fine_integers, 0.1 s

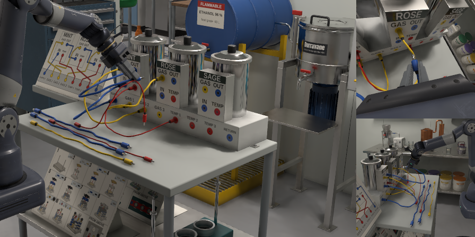R 586 -9 205, 45 -47 -76, -18 -88 44, 15. Base. Camera -716 -1407 703, 70 64 -32, 68 -73 2
58622,-929,20451,25648,-826,6737,1538,0,0,0

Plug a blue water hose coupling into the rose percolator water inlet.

60055,488,18824,25454,945,7085,0,10,0,-1
